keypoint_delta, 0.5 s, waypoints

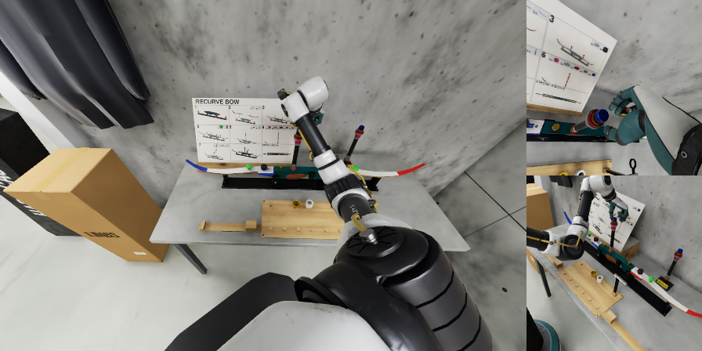R 173 410 635, 0 100 0, 38 0 92, 30, tips 15 24 124, 24 70 125, 6 69 125, -10 40 66, -21 39 59. Base. Head -34 47. Camera 756, 0 73 68, 100 0 0

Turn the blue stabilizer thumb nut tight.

R460501502503499503496500496t500500500i500500501m500501500r500500500l500500500 B500500500
